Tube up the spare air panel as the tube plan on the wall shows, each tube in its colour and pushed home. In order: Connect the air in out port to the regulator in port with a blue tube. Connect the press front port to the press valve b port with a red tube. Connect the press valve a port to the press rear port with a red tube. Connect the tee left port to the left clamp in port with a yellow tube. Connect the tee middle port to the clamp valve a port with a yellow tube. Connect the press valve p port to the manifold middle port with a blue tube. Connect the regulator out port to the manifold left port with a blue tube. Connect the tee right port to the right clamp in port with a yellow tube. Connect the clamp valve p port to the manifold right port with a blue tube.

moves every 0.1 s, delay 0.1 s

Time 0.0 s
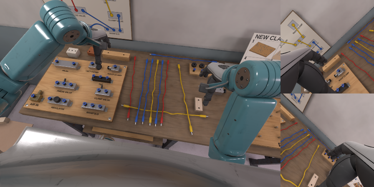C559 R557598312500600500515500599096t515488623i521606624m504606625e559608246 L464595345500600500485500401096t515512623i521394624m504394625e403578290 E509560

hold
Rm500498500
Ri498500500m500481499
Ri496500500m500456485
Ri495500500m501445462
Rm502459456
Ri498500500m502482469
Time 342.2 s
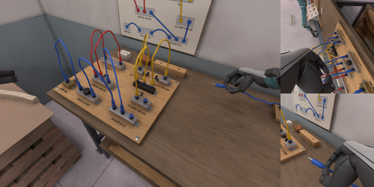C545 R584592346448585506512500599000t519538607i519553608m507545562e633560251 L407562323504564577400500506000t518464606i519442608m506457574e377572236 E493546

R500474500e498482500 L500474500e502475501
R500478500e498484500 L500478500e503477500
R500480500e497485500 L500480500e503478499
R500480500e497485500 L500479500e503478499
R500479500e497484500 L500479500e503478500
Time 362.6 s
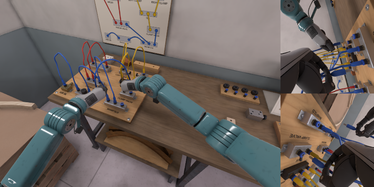C545 R486614380494542591402517486000t519538606i519552608m507545563e564592292 L452607357475541588411527462000t518462606i519448608m507455563e415607242 E493546

Rt502519488i504482487m500501499
Rt501515491i503485490m500501498
Rt501512493i503488492
hold
Rm500500501
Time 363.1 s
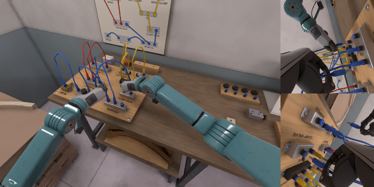C545 R486616381495542591402517486000t519538607i519552608m507546561e563592293 L452607357474541588412527462000t518462606i519448608m507455563e415607242 E493546

hold
hold
R500502500
R501504500
R501506499
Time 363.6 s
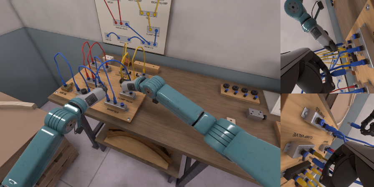C545 R486616381495542591402517486000t519538607i519552608m507546562e563592293 L452607357474541588412527462000t518462606i519448608m507455563e415607242 E493546

R501507499
R500506500
R499504500
R499502500
hold
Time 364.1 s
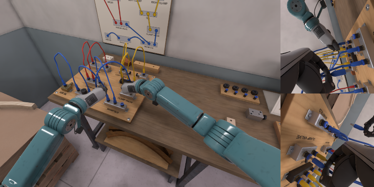C545 R486619381494542591402516486000t519538607i519552608m507546562e563592292 L452607357474541588412527462000t518462606i519448608m507455563e415607242 E493546

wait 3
R500504500499500498500
R499507501498500496500
R499508501498500496500t501515491i503486490m500499501
R500508500t502517489i504484488 L500500501
R502512499t502519487i504482486
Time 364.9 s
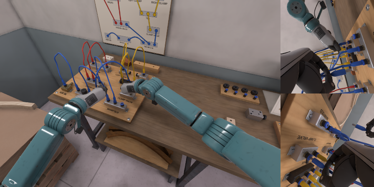C545 R486620382496544590403520486000t519538607i519552608m507545562e561591293 L452607357474541588412527462000t518462606i519448608m507455563e415607242 E493546

R503515499t502521485i505480484
R503520498t502523483i505479482
R504524497498501499500t503524483i506478482
R504522498
hold
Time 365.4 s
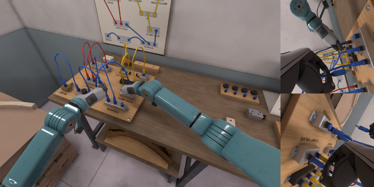C545 R486622382496542591403519486000t519538606i519552608m507545563e561592293 L452606357474541588412527462000t518462606i519448608m507455563e415607243 E493546

hold
hold
R502510499499500499500e499505496
R500501499500500500500e499504496
R500498500
R500496500
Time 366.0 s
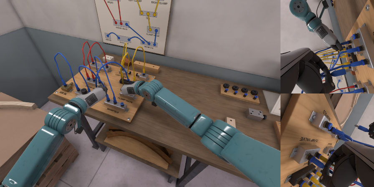C545 R486622381496543590403519486000t519538606i519552608m507545563e561593292 L452607357474541588412527462000t518462606i519448608m507455563e415607242 E493546

Rt503523484i505479483
Rt502519488i504482487m500501499
Rt503521486i505480485
Rt503523483i505479482
Rt503524482i506478481
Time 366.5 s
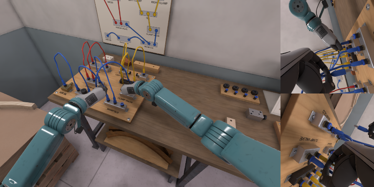C545 R486621381496543590403519487000t519538607i519552608m507545562e561593292 L452606357474541588412527462000t518462606i519448608m507455563e415607242 E493546

Rt503522485i505480484m500499501
Rt501510492i502492492m499499505
Rt499496500i499507498m499498509
Rt499491500i498512499m500500506
Rt498489501i498512500m500500504
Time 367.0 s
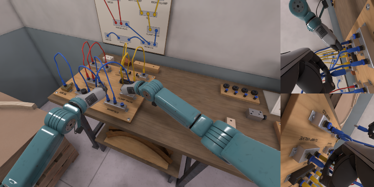C545 R486621381496542591403519487000t519538606i519554607m506544567e561593291 L452607357474541588412527462000t518462606i519448608m507455563e415607242 E493546

Rt498491500m500500502
Rt500497500i500502501m500500502
Rt500501500m500500504
R501500496i500499500
R502499490
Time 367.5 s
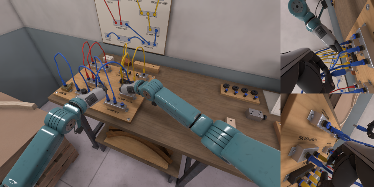C545 R486621381496542591403519487012t518528607i518565608m506544572e561593292 L452607357474541588412527462000t518462606i519448608m507455563e415607242 E493546

R507493484
R515486479
R525476478499499500500 L504500500
R534468480498499501500 L510499501
R541462484497498501500 L520499502
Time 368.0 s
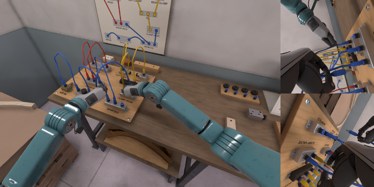C545 R492615373495543590403519486010t517529607i518565608m506544574e570596288 L452607357475541588412527462000t518462606i519448608m507455563e415607242 E493546

R546460488495497502500 L532498504
R548459490494496503500 L541500505500500501500
R549458491494496503500e544476499 L544503505
R549460491494496503500 L538509504
R549463491494496503500 L528516502500501500500
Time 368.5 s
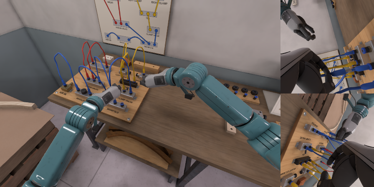C545 R515594366489550586403514480010t517529607i518565608m506544574e593587287 L469607359474541588411526462000t518462606i519448608m507455563e430610246 E493546

R551465491494496502500 L516520501
R553466491493496502500 L506519501
R554466491493496503500 L501513500
R555466490493497504500
R553468491494497503500 L500501500
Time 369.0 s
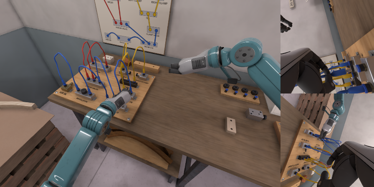C545 R541577361481558579404507472010t517529607i518565608m506544574e613573282 L477615360475541588411526463000t518462606i519448608m507455563e437611245 E493546

R547471492495497503500
R537477494496497502500
R525485496497498501500
R514492498
R506496500
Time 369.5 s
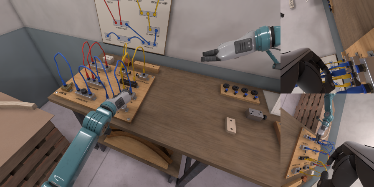C545 R563564357474564572406501466010t517529607i518565608m506544574e622564276 L477615360475541588411526463000t518462606i519448608m507455563e437611245 E493546

R502499500
hold
hold
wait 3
R499501501
hold
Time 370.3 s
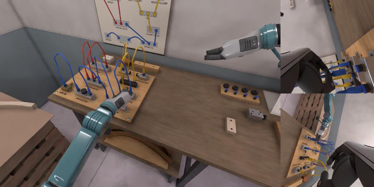C545 R564563357475564572406501466010t517529607i518565608m506544574e622564276 L477615360475541588411526463000t518462606i519448608m507455563e437611245 E493546

hold
hold
L500502500
L500504500
L499507500
L500508500
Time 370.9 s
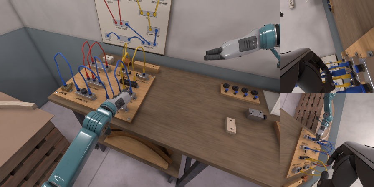C545 R564563357475564572406501466010t517529607i518565608m506544574e622564276 L477616360475541588411526463000t518462606i519448608m507455563e437611245 E493546

L500507500
L500504500
L500502500
hold
hold
